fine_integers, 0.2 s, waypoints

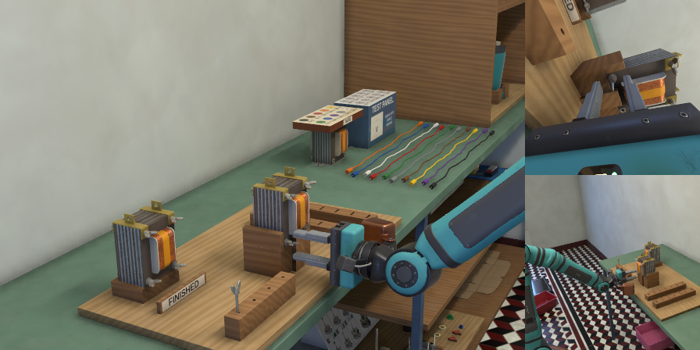R 717 182 87, 99 15 0, 1 -5 100, 34. Base. Camera -61 1214 653, 61 -73 -31, -77 -64 -3
71695,18235,8680,11741,12990,13508,3427,0,0,0

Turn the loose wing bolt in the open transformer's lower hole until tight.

71721,18294,8690,6458,15059,8598,3427,4,-7,2
